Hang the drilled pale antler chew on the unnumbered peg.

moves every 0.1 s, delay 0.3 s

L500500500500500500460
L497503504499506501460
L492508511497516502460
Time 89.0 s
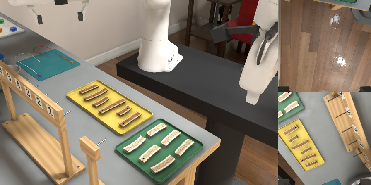C534 R455565416501600492405498469080e446545533 L553575363495600503558501582080e642504443

L487515519495528502500
L483520524493537503460
L481522526492541503478
L481521526491542502500
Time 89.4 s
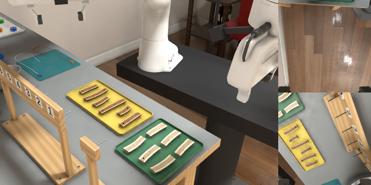C534 R455565416501600492405498470080e446545533 L550578367493600500576505565057e643504444

L482521525490542501500
L482521524490542501500
L483521523490542500500
L484521521489541499500
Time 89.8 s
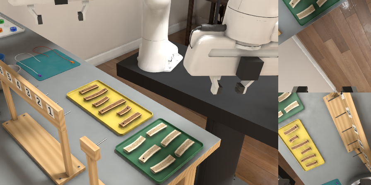C534 R455565416501600492405498470080e446545533 L541588378488599493599512505035e643504445

L484520519488541499500
L484519518488541498500
L486520517487541497500
L486519517487541497500
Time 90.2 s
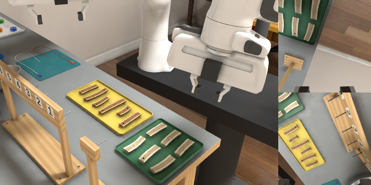C534 R455565416501600492405498470080e446545533 L534597388482597486581506442035e642504442

L487519516486540496500
L487519514485540495500
L488518512485540495500
L488517511485539494500
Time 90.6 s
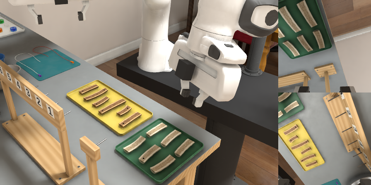C534 R455565416501600492405498470080e446545533 L528604394478596480537489408035e639504438

L489517510484539493500
L489517510484539492500
L490517508484538491500
L491516507483538491500
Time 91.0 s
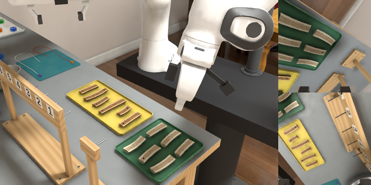C534 R455565416501600492405498470080e446545533 L522613400472592472468463413035e632506429

L492515505482537490500
L492516504482537489500
L492515503481537489500e487509484
L493515502480536488500e488509485
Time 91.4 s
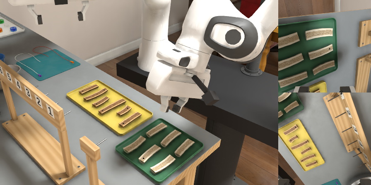C534 R455565416501600492405498470080e446545533 L518619403468589467426455451035e628508423

L494513501480535487500
L494514500480534487500
L495512499481531488500
L496511499483527488500
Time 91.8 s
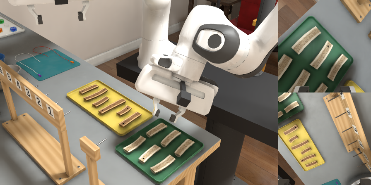C534 R455565416501600492405498469080e446545533 L515626404463584460407466514035e622512416

L498507499487520491500
L499505498492513495500
L499502499496506497500
hold
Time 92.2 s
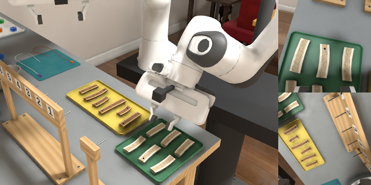C534 R455565416501600492405498470080e446545533 L513631403459579455422496563035e617515413

L500500501500500500500
hold
hold
L498503498502500498500
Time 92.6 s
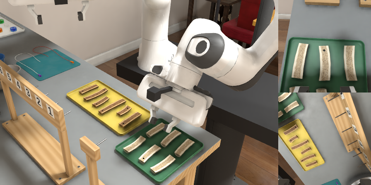C534 R455565416501600492405498470080e446545533 L512632403459579454426501567035e616516413

L496509496505500496500
L494514494508501493500
L494516494509502491500
L495516494510501490500
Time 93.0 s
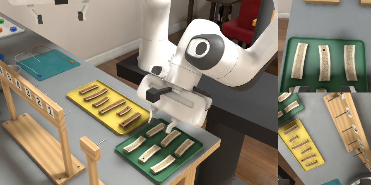C534 R455565416501600492405498470080e446545533 L512634402461581457426500567035e615517411

L496516496511501490500
L496517496511501491500
L497520497510501492500
L498519498507501494500
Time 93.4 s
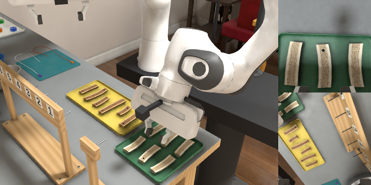C534 R455565416501600492405498470080e446545533 L509641400474592471428501569035e612523402

L500515499503501497500
L500510500
L499506500
hold
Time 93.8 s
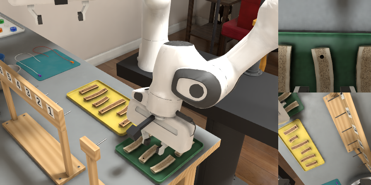C534 R455565416501600492405498470080e446545533 L509649399482597482429500570035e609530395

L500501500
L500500500500500500465
hold
L501500500
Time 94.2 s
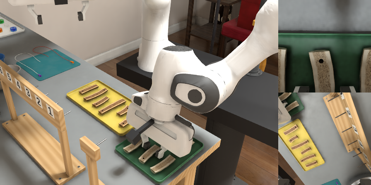C534 R455565416501600492405498470080e446545533 L508650399482597481429500570035e608531395

hold
L500500500
hold
hold
hold
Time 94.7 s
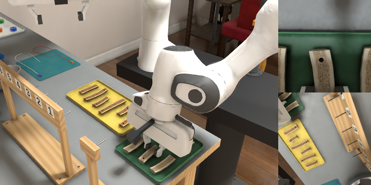C534 R455565416501600492405498470080e446545533 L508650399482597481429500570021e608531395

L500494500
L499486499
L498477498497500503500
L497472496494500506500
L495473495491501509500
